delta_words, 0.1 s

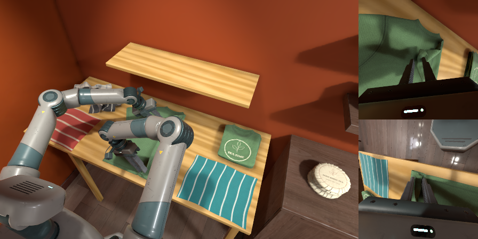R -165 945 536, 46 87 -20, -79 50 36, 26. L -104 943 858, 49 86 17, 87 -50 1, 26. Base. Camera 983, 1 74 67, 100 -2 0

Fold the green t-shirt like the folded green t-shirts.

R right 6 up 4 near 2 tipaway 1 tipleft 3 close 19 L right 7 up 8 near 2 tipaway 3 ccw 1 tipleft 3 close 19 B500500500
